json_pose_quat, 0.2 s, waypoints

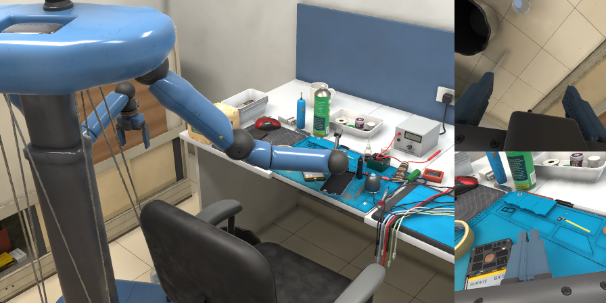R 410 -725 800, 92 13 -38, 14 -99 0, 3. L 458 20 771, 2 -3 -100, 13 99 -3, 94. Base. Camera -1325 -737 1774, 85 19 -49, 19 -98 -4
{"right": {"position": [0.410, -0.725, 0.800], "rotation": [0.038, -0.827, -0.056, -0.558], "gripper": 0.003}, "left": {"position": [0.458, 0.020, 0.771], "rotation": [0.013, 0.064, 0.998, -0.015], "gripper": 0.094}, "base": [0.000, 0.000, 0.000]}

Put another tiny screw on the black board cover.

{"right": {"position": [0.407, -0.712, 0.798], "rotation": [0.038, -0.828, -0.056, -0.557], "gripper": 0.006}}
